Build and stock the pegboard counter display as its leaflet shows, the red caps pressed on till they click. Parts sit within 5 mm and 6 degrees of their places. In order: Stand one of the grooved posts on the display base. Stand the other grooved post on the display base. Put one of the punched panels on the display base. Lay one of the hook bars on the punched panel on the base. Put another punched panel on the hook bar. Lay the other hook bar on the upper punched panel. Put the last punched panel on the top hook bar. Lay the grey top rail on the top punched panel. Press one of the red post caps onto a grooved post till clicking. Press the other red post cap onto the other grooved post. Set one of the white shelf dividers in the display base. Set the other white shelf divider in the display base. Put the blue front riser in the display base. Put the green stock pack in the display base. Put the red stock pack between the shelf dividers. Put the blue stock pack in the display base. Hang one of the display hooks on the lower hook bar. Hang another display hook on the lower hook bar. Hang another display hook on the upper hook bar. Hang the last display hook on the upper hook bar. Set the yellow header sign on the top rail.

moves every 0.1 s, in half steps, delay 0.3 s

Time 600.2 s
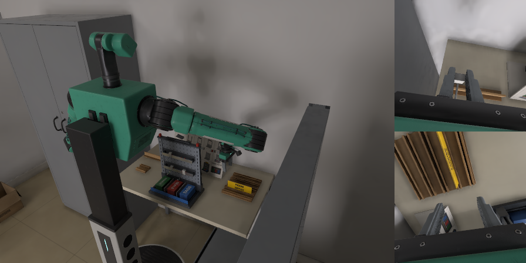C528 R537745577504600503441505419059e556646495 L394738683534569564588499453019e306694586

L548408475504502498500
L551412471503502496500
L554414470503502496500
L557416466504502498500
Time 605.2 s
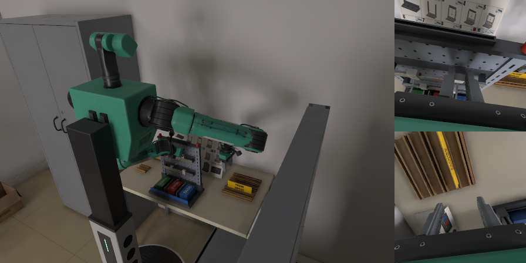C528 R537745577504600503441505419059e556646496 L470713578539561569587499451019e361712550

L501500506494500505500
L500500504489500510500
L500502504487500511500
L501504502488500512500
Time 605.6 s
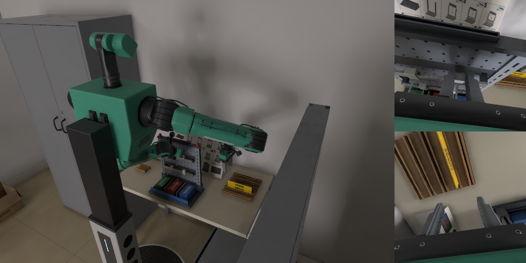C528 R537745576504600503441505419059e556646496 L470715579539561568587499451019e360712551

L498506501496500515500e525496506
L497508499505500515500
L497508499510500515500
L497508499509500514500
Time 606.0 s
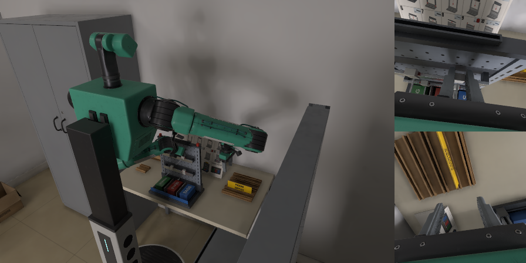C528 R537745576504600503441505419059e556646496 L471716580534570562587502451019e365711549

L501506497504500509500
L503502496501500502500
L499500498494500487500
L496502500487500477500
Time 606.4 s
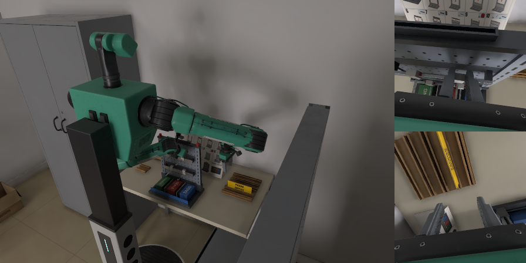C528 R537745576504600503441505419059e556646496 L471718580526571566586515451019e369710550

L492504502488500479500
L492502502493500486500
L495502498497500493500
hold
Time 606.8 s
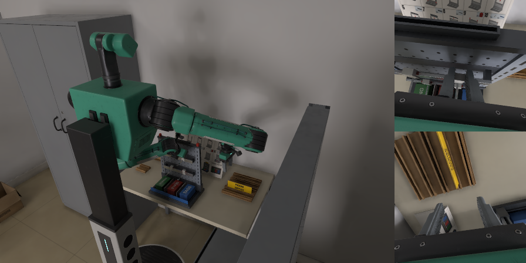C528 R537745576504600503441505419059e556646496 L471719579530572563587506451019e367711549

hold
hold
R509508496500498500497 L498500501500500500513
R524520491498494501500
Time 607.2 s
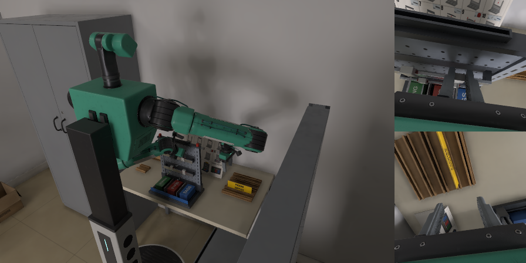C528 R537745576504600503441505419059e556646496 L470720580535572560587499451019e363711549

R544534486496490502497
R558544483497488504500 L496496497
R564548480497488504497 L495484494
R559548480497490504500 L491472491
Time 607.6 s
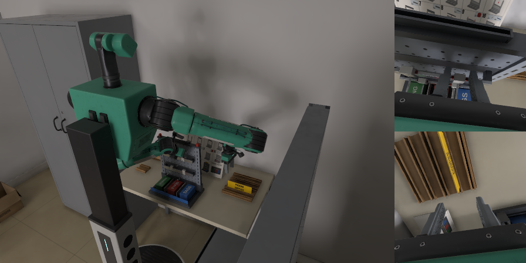C528 R541748575503600502444504417054e555646495 L471720580535572560587499451032e363711549

R540540485499492503497 L486466494e505500502
R519530493 L476464501501498502500e503500505
R504514498500498500497 L456466519501494506500e495500507
L438470537503492510500e484502512
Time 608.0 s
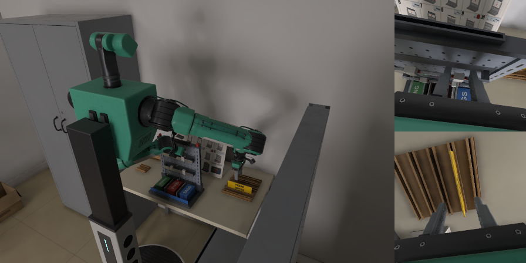C528 R553758572500600500450500413051e554649496 L470717579535572560587499451032e364711548

R497498499500500500497 L421474544501490511500e470504517
L410478548499490512500e462504509
R497496499502500499497 L404480544498490510500e457502479
L404484540498488510500e456498450
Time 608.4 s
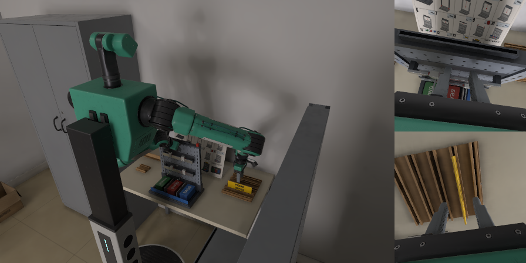C528 R556762571499600500452499412045e554651497 L462710583530572562589503454032e361711550

R496498497499500498497 L401488534495488509500e458494440
L399492535495488509500e460492435
R498498501500500500497 L398498538495488509500e457492456
L398502538495488507500e452494488
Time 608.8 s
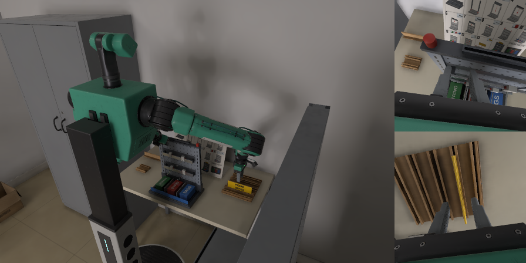C528 R556762571500600500452500412036e554651496 L439705593518576562592510461032e351712546

R498496501500500500497 L402508540492490506500e446494504
R497496499 L406516545492490506500e447492510
R497498499500500500497 L414528552491490504500e449492513
L426538558490492503500e453494518
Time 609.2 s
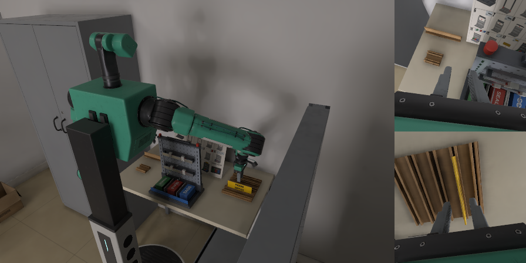C528 R556763571500600500452500412030e554651497 L417705602509580560594513468032e341710538

R497498499500500500497 L444550563490494503500e465494524
L457560567490494503500e475496527
L468564571491496500500
L472564571493496499500
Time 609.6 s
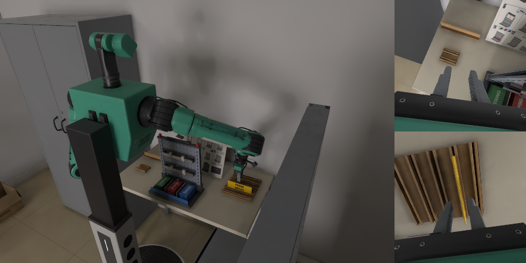C528 R556762571499600500452500412024e554651497 L400712614503584554595514473032e329708540

L470556568493496499500
L469546559493498499500
L469528542494498501500
L473514526
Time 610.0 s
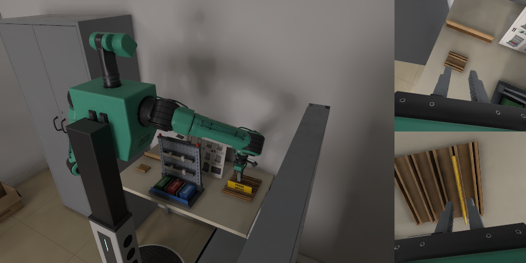C528 R556762571499600500452499412024e554651497 L394727629501588548596512475032e324708546

L484504512501498502500
hold
L497498499500500500500
hold
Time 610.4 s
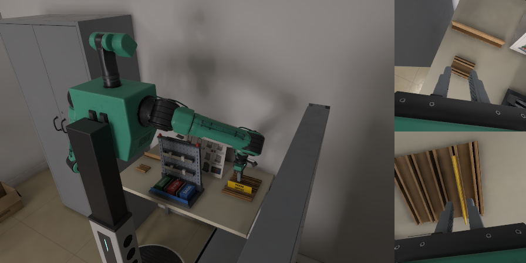C528 R556762571499600500452499412024e554651497 L388732638501589545596511476032e322707552

L497500499
hold
hold
hold
R496496500 L498500496
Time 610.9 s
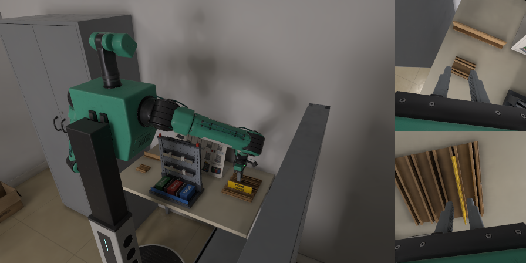C528 R556762571499600500452499412024e554651497 L388732638500589545596512476032e322707552

hold
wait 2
R499512498
R499530498
R497540499
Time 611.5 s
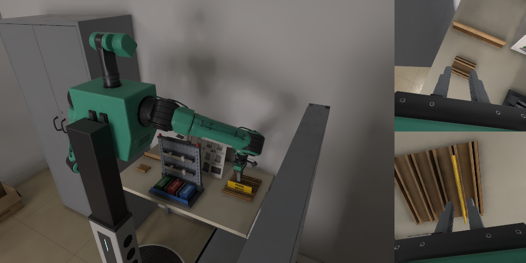C528 R556762571499600500452499412024e554651497 L388732638500589545596512476032e322707551

R496540500
R497538499
R497532499500500500489
R499524498
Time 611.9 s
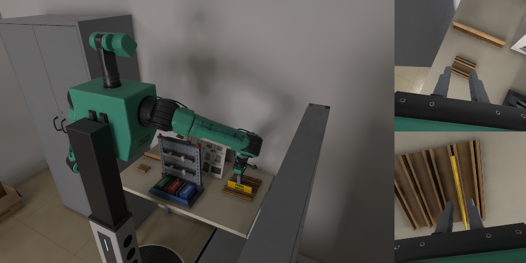C528 R556768571499600500452499412024e552654499 L388732638500589545596512476032e322707551

R497520499
R497510499
hold
hold
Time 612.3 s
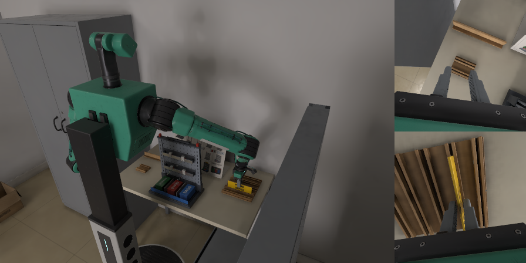C528 R556776571499600500452499412013e549659501 L388732638500589545596512476032e322707551

R497498499500500500487
hold
hold
hold
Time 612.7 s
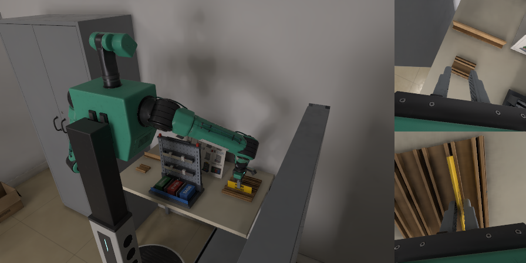C528 R556777571499600500452499412011e549660502 L388732638500589545596512476032e322707551

R497490499e505492506
R497476499
R499466498
R499464498
R497474499
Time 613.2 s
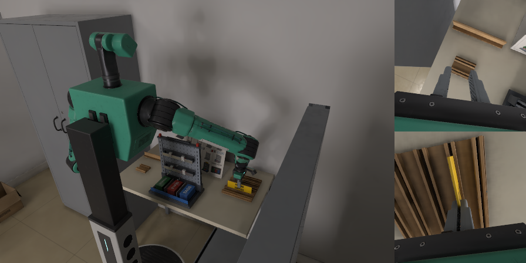C528 R556777571499600500452499412003e549659502 L388732638500589545596512476032e322707552

R497488499
hold
hold
R494480501
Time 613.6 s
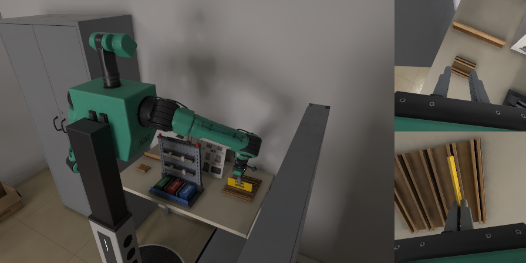C528 R556771571499600500452499412003e552655500 L388732638500589545596512476032e322707552

R491462504
R481440511498500501500
R468424517
R458414524
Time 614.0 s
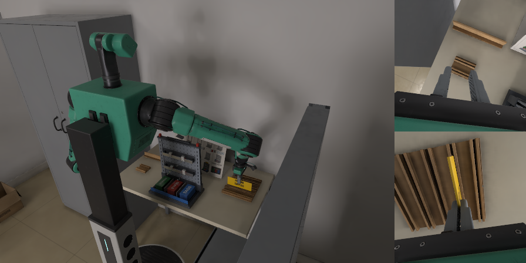C528 R555768571499600500452499412003e552655499 L388732638500589545596512476032e322707552

R451410528
R449410527499502503500e511468508
R449410527e511468513
R449410527
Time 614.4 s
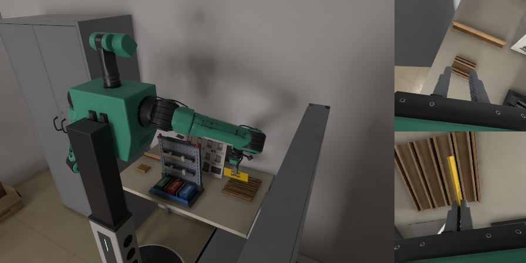C528 R548752576499600499452499412003e555648497 L388732638500589545596512476032e322707552

R449410527499500503500
R450410526
R450410524498500501500
R450408522498502501500
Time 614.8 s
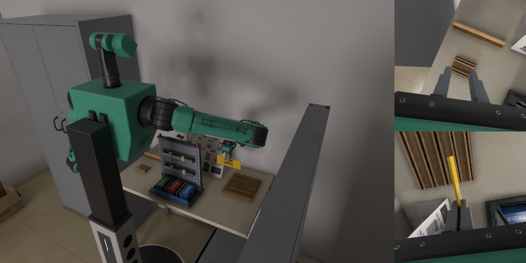C528 R537732582498600499451498413003e557642498 L388732638500589545596512476032e322707552

R451406519
R451406517499500503500e504470527
R452406516
R456404514498500501500
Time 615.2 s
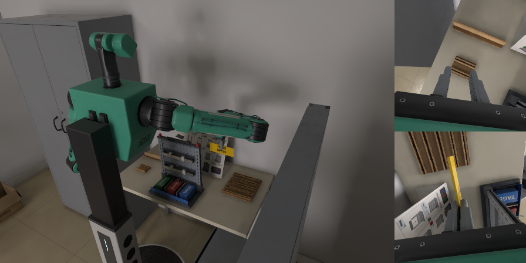C528 R527712587497600498450497413003e558637502 L388732638500589545596512476032e322707552

R457404512
R453404509498500501500
R452406507
R452406505496500502500e496464542
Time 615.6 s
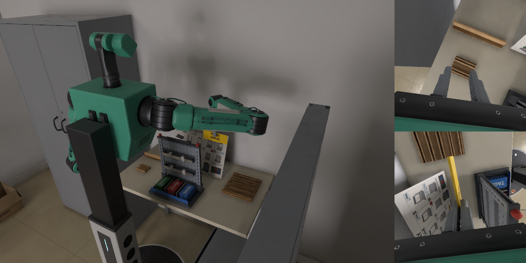C528 R518691591496600497451496413003e559631507 L388732638500589545596512476032e322707551

R450406502
R445410500496500502500
R439420498496500500500
R437444493496500500500
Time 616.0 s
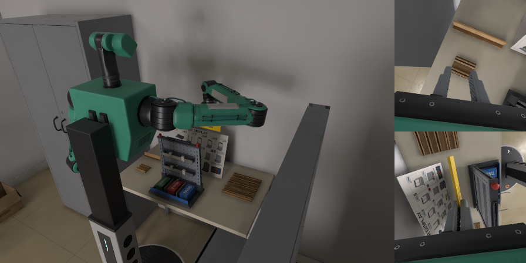C528 R508671593495600496451494413003e558624515 L388732638500589545596512476032e322707551

R437472488496500500500
R436510486496498500500
R434544483493498499500
R436568482493500499500e482528537
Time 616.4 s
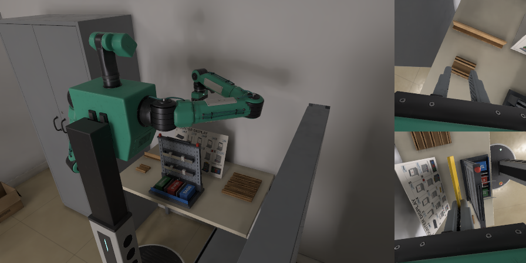C528 R495656592495600493450492414003e556618525 L388733638500589545596512476032e322707551

R438578481493500499500
R438580481494498501500
R437576484496498500500
R437558488496500500500
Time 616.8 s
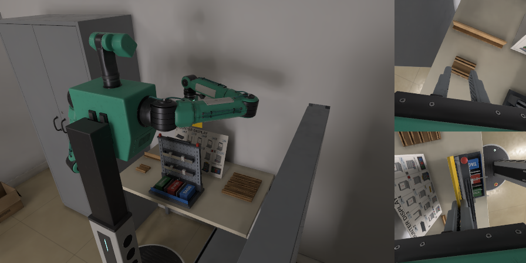C528 R483665589496599489451488414003e553621533 L388733638500589545596512476032e322707551

R439536494496500500500
R450510497496500500500
R464492499
R481490498
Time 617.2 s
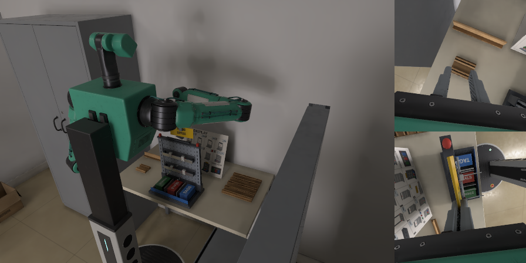C528 R467682586497599484452484414003e547631542 L388732638500589545596512476032e322707552

hold
hold
hold
hold
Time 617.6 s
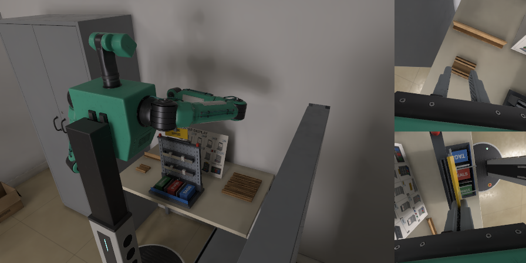C528 R461682586497598482452483414003e542632548 L388733638500589545596512476032e322707551

hold
R499498498
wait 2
R505502506
R510508515
R510514515
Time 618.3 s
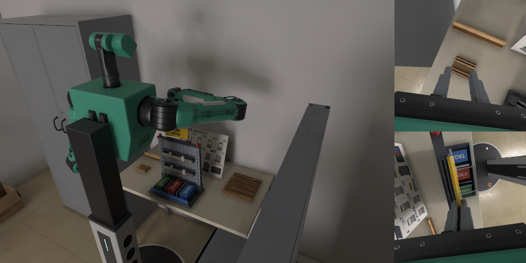C528 R461682586497598482452483414003e542632548 L388733638500589545596512476032e322707552

R507518510
R504518505501500502500
R501514502
R499512498
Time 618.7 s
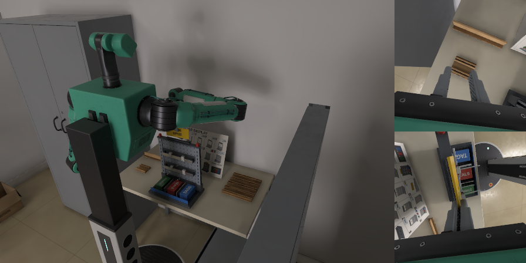C528 R463683589497598482452483414003e542633548 L388732638500589545596512476032e322707552

R499508498
R500504500
R501502502
R502502504
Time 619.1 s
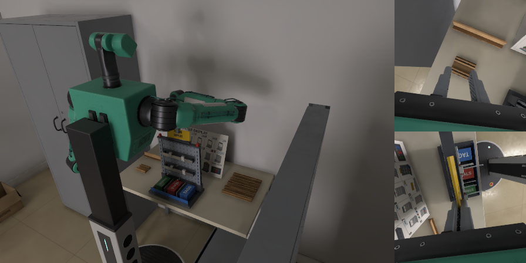C528 R464687590496598482452482414003e542635547 L388732638500589545596512476032e322707552

R502502504
R497502499506500495500
R494500496512500492500
R492500493514500491500
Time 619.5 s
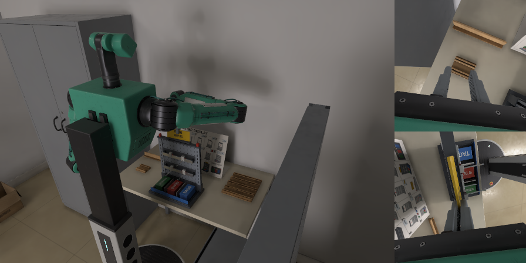C528 R464688591495598482452482414003e542635547 L388732638500589545596512476032e322707552

R492500493514500493500
R495500494512500497500
R499502494509500500500
R500504496509500500500
